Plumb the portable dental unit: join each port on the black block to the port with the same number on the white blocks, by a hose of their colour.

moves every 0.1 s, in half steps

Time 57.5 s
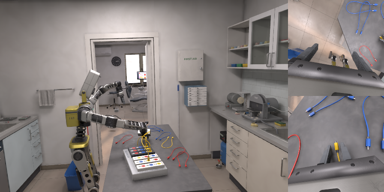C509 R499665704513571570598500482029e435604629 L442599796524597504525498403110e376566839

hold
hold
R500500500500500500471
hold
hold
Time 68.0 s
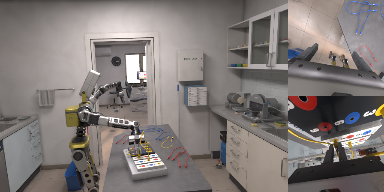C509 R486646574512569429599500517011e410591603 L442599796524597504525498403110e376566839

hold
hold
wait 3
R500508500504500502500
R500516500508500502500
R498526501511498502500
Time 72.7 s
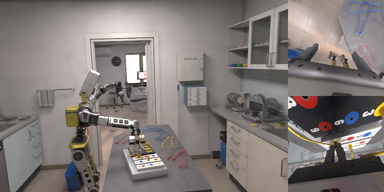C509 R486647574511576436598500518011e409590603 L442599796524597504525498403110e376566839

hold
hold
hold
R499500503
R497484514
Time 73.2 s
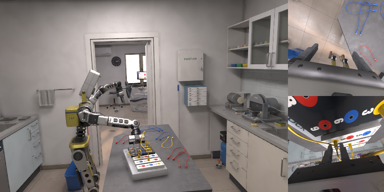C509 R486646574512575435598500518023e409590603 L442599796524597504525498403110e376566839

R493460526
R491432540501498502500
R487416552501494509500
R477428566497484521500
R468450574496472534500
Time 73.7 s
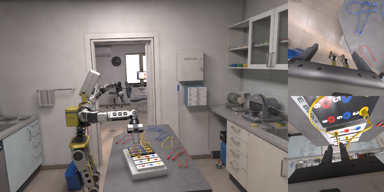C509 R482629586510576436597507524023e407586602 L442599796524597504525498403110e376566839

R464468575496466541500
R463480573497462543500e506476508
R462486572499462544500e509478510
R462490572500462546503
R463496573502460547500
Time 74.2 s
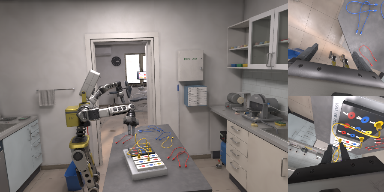C509 R472623607502577436572543554026e409581604 L442599796524597504525498403110e376566839

R463496573502460547500
R463498571502460547500e516468520
R463498571504460545500e518458527
R463498571506462544500e518456531
R463500571506462544500e520460533
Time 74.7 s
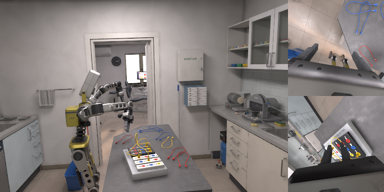C509 R462622627493578437523563575026e415573611 L442599796524597504525498403110e376566839

R463502571507460543500e521466534
R463504571509460545503e523476535
R463508571510462544500e528488534
R463512571512462543500e529492536
R464518572512462543500e529484543
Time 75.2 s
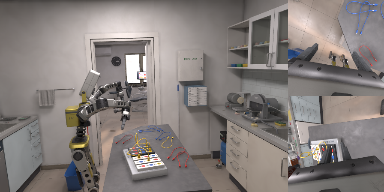C509 R451623646484578439467554578029e422567621 L442599796524597504525498403110e376566839

R464526572511462541500e529482550
R463534571512464540500e534496550
R463544571513466537500e537512548
R464556568513468534500e541524550
R465568567514470532500
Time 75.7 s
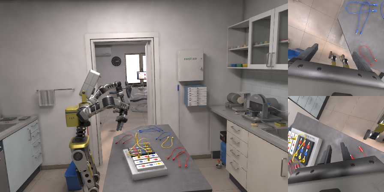C509 R441634666476577441427526563029e432567635 L442599796524597504525498403110e376566839

R468576563513474527500
R470580559511476524500
R476576547509480520500
R483568536508486516500
R488552522506492508500
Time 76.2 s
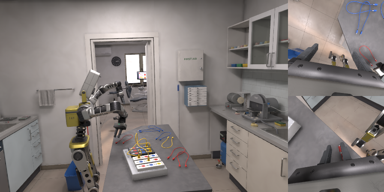C509 R434655681471576442412502547029e441580649 L442599796524597504525498403110e376566839

R493536512502496503500
R498520504
hold
hold
hold
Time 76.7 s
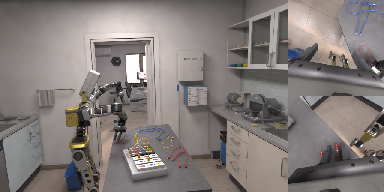C509 R433660682471577442411501546029e442584651 L442599796524597504525498403110e376566839

R500510500501498502500
R500520500
R500526500
R502524499
R500520500
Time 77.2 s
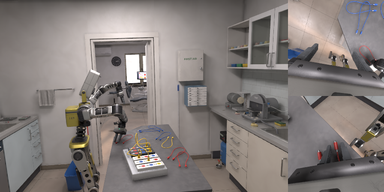C509 R433665682471576442411500545029e443587652 L442599796524597504525498403110e376566839

R500512500e501500509
R500506500e501498504
Re500498500
hold
R500502500500498500471
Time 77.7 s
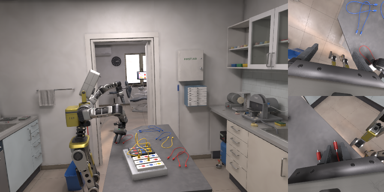C509 R433666682471576442411500545029e443587652 L442599796524597504525498403110e376566839

hold
hold
hold
hold
hold
R500478500
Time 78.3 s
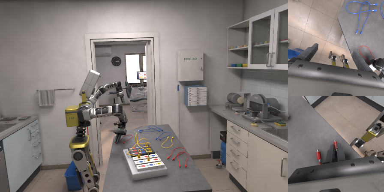C509 R433666682471576442410500544009e443587653 L442599796524597504525498403110e376566839

R502452499501502497500
R510426491500504493500
R523408480497506485500
R535404469496512476500
R545410460496514469500
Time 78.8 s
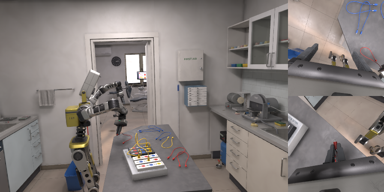C509 R439643677479580443415514550009e438574644 L442599796524597504525498403110e376566839

R552418453497516466500
R556426450497518463500e459454453
R557440445499520460500
R555450439501520456500
R555462431503520454500
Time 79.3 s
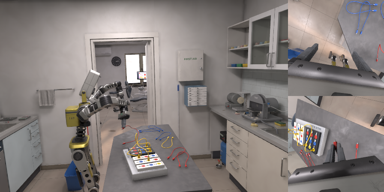C509 R454626662501584445436543564009e426564629 L442599796524597504525498403110e376566839

R556472429506520455500
R556482429509520453500
R553488428511522452500
R552494427515522454500e450528440
R552496427516520456500
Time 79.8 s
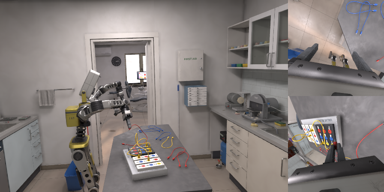C509 R469622641527583452474554580009e413569611 L442599796524597504525498403110e376566839

R549500426518520454500
R546504425520520455500e448572444
R543506425525520454500e444582449
R538508424526520456500
R529512425529520457500
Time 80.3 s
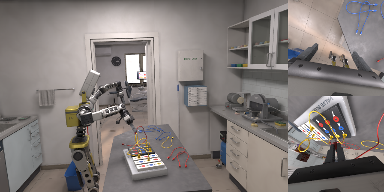C509 R481623620553576462512538592009e398587597 L442599796524597504525498403110e376566839

R518518427533520459500
R501532434532518462500
R484544444530516465500
R478554457525512473500
R483558471519508482500
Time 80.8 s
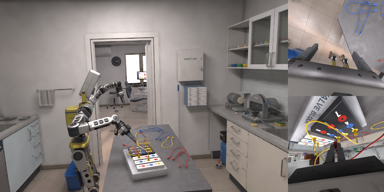C509 R479635604570566473533504594009e376605592 L442599796524597504525498403110e376566839

R490550485510506491500
R496538493505502497500
R499520498
hold
hold
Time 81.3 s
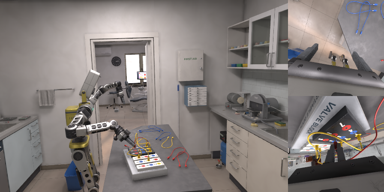C509 R478642603572565474534500594009e371608592 L442599796524597504525498403110e376566839

hold
hold
hold
hold
hold
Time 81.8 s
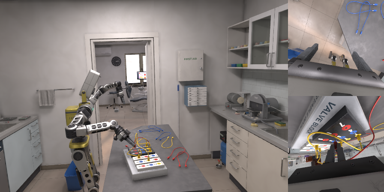C509 R478641603572565474534500594009e371608592 L442599796524597504525498403110e376566839

hold
hold
hold
R498508501
R498518501
R500518500e502492499
